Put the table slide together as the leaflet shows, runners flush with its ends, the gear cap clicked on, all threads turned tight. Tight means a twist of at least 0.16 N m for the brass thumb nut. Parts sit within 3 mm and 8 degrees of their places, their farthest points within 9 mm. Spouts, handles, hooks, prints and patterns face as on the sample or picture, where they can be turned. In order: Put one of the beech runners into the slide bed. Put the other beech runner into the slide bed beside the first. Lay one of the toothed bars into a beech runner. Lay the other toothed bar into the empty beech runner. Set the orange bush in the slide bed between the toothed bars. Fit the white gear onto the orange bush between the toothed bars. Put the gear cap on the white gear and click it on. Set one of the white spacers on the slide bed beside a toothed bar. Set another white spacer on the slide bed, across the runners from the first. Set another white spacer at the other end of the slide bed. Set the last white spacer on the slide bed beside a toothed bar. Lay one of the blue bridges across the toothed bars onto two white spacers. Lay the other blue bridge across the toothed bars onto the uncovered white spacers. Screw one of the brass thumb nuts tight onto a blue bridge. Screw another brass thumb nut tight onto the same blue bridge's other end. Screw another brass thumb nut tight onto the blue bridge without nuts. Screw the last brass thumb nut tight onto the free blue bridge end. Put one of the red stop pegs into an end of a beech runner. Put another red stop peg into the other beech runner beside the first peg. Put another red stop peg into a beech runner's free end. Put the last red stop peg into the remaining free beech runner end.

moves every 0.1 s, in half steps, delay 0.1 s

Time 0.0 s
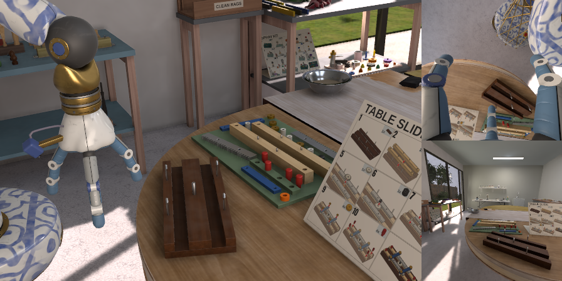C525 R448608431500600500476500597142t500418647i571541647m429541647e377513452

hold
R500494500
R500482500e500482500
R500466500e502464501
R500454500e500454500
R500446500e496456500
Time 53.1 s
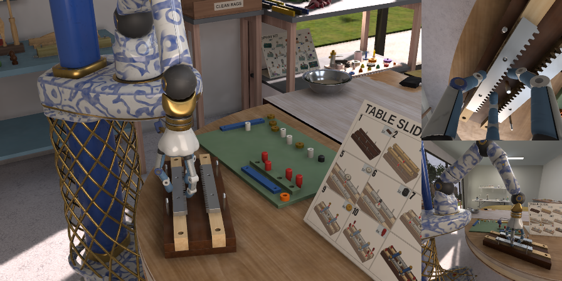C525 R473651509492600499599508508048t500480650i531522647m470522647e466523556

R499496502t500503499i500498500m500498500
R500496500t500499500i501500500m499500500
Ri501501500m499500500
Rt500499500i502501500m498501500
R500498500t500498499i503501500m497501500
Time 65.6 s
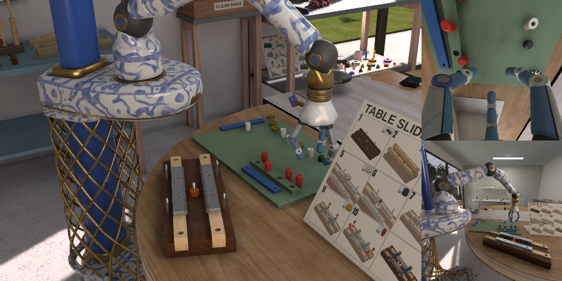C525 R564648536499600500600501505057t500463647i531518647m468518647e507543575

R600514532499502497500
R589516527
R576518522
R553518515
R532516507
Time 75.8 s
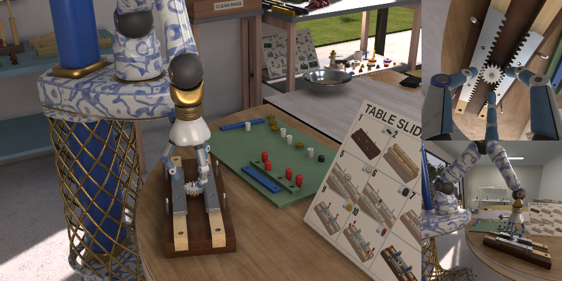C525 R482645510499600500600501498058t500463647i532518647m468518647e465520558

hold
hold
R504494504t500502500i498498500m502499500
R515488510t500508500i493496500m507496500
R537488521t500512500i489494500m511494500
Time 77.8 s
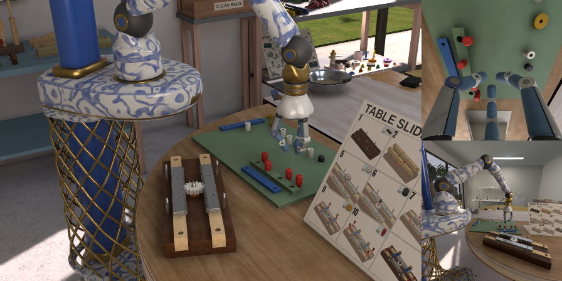C525 R551648549499600500600501495023t500480647i517510646m483509647e503530582

R580516547500502500500
R568518539
R546518525
R526514515
R510508507
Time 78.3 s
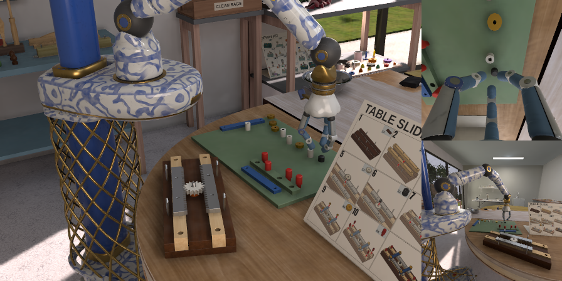C525 R566652557499600500600501494024t500480647i517510647m483510647e511538587

hold
hold
hold
R499512497
R500526496
R499530497
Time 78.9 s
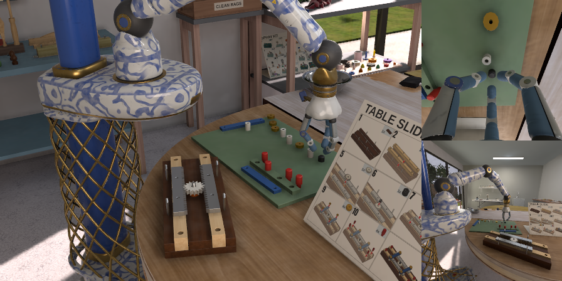C525 R567654557499600500600501494024t500480647i517510647m483510647e512540587

R501526498
R500520500
R500514500
R500506500
hold
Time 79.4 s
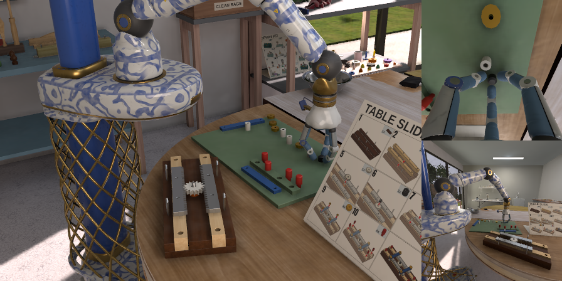C525 R567660557499600500600501494024t500480647i517510647m483510647e513544586

hold
Rt500506500i495497500m505497500
hold
Rt500506500i495497500m505497500
Rt500506500i495497500m505497500
Rt500503498i496498498m504498498
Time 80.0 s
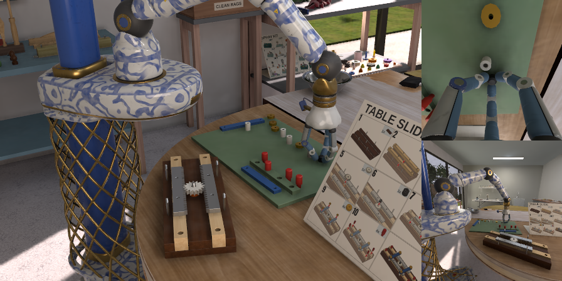C525 R567660557499600500600501494015t500485647i514508647m486508647e513544586

Rt500507496i491495494m509495494
Rt500510494i486492491m514492491
Rt500511494i486492491m514492491
Ri486492492
hold
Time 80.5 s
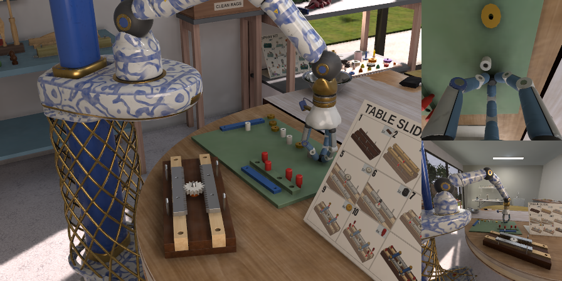C525 R567660557499600500600501494012t500487646i513507646m487507646e513544586

Rt500510495
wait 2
R496490498
R489480495
R471468483
R451464469
R430466456
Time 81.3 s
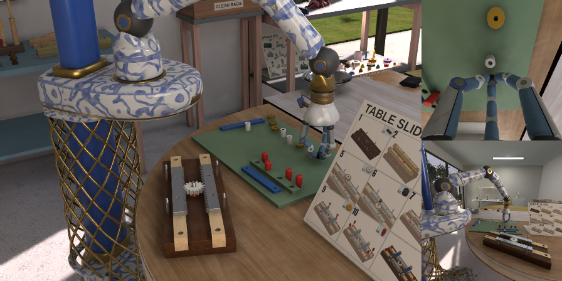C525 R563656555500600500600500494012t500487646i513507646m487507646e509538584

R416470449500498500500
R409474445
R409478445
R407482444
R408484443500498500500
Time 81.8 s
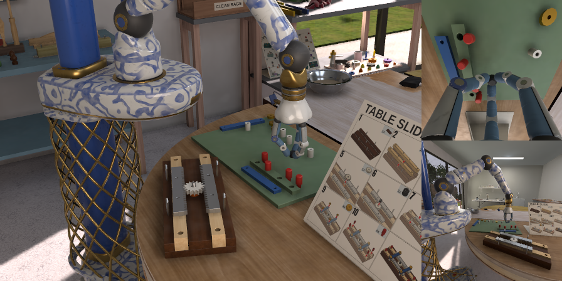C525 R543649543500600500600500495012t500487646i513507646m487507646e499528578

R410484444
R410486444
R407486444501498503500
R407486444
R407486444e454486477
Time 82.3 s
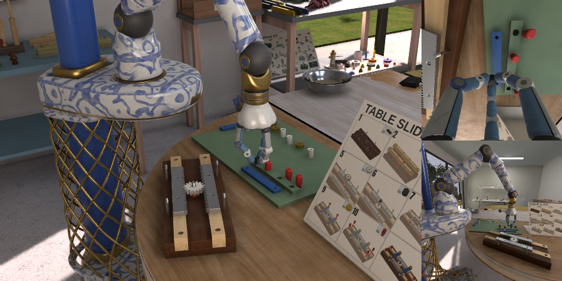C525 R519646529500600500600500496012t500487646i513507646m488507646e484521569

R407488444500498500500
R408490443
R410492444
R418496450499498502500
R430500456
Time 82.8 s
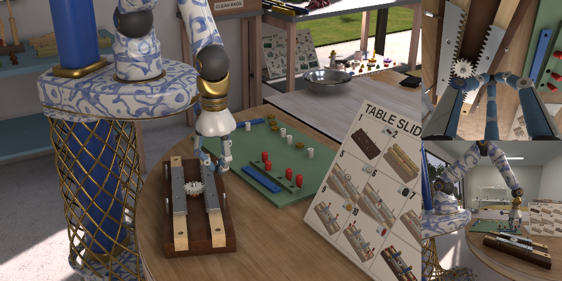C525 R495643514500600500600500497012t500487646i513507646m488507646e471519562

R453506470
R472508484
R487506494
hold
hold
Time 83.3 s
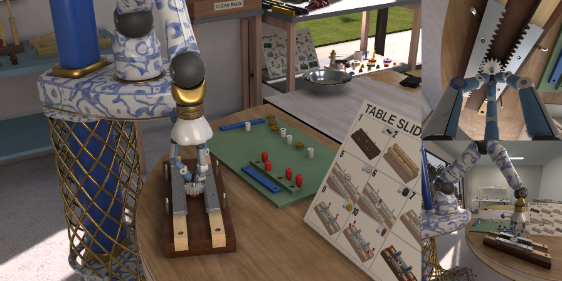C525 R483644507500600500600500498012t500487646i513507646m488507646e465520558

hold
R500500500
Ri486493492m514493492
R498502504
R496504507
R495504511
R495504511499500502500
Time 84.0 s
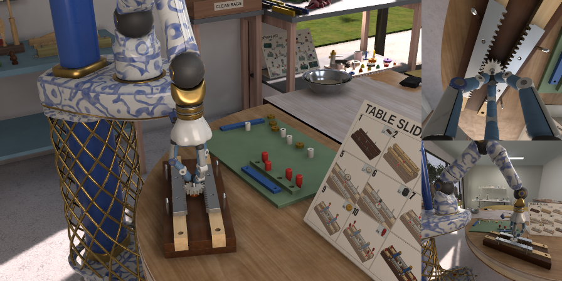C525 R483644508500600500600500498012t500487646i513507646m488507646e465520558

R496506507
R500508504
R499510502
R500510500
R500510500
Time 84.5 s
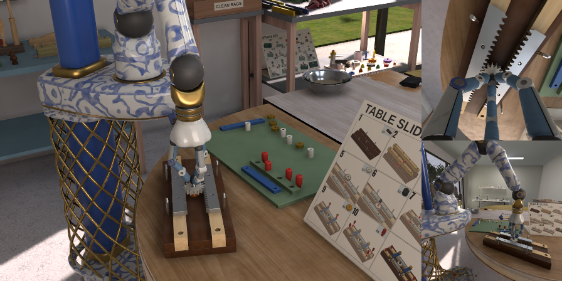C525 R482646510499600500600501498012t500487646i513507646m488507646e465520558

R500510500
hold
R500502500
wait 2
Rt500505498i493496497m507497497
R500500500t500501500i499500500m501500500
